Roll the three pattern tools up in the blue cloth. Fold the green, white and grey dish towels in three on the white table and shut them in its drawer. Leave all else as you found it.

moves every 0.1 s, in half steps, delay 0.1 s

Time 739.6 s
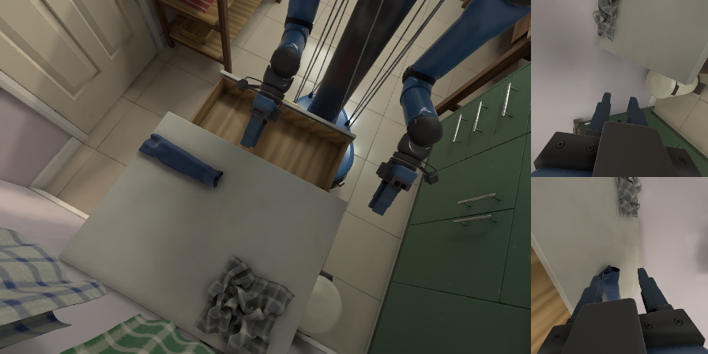C573 R500654319461548422478412457059e542657436 L587657275461550423522587545030e642657387

hold
hold
hold
E500487
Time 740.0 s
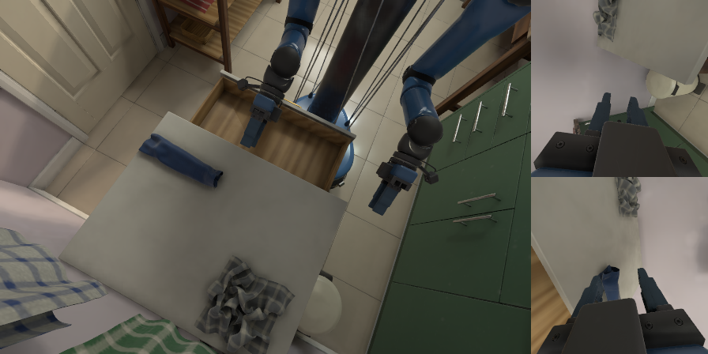C573 R500654319461548422478412457059e542657436 L587657275461550423522587545030e642657387

E500462
E500439
E500432
E500447
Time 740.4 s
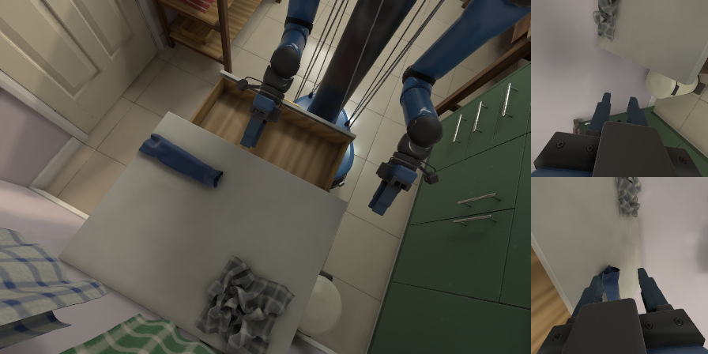C573 R500654319461548422478412457059e542657436 L587657275461550423522587545030e642657387

hold
hold
hold
hold
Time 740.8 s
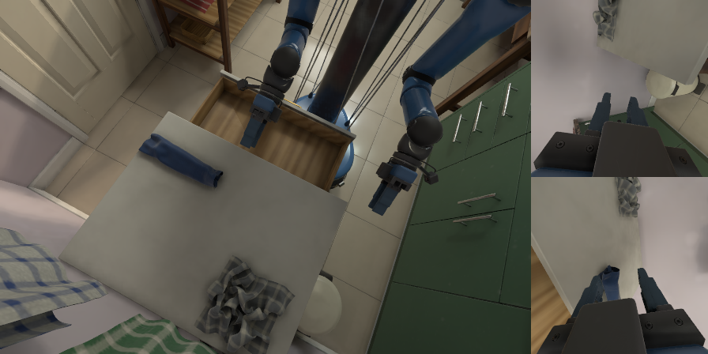C573 R500654319461548422478412457059e542657436 L587657275461550423522587545030e642657387

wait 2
R497498479496498502500 L488496484496500502500
R492494457491496504500 L474494466491502504500
R487492433486496507500 L460492446486504507500
R483492415481494507500 L451490431482504509500
